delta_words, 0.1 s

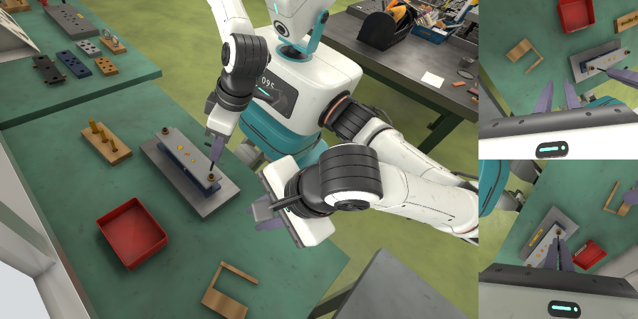R -1 454 393, -13 99 4, -28 0 -96, 5. L 93 453 234, -22 94 27, -52 -34 78, 26. Base. Camera 647, 9 76 64, 99 -12 0

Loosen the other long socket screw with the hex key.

R down 18 tipaway 0 close 5 L right 0 B500500500
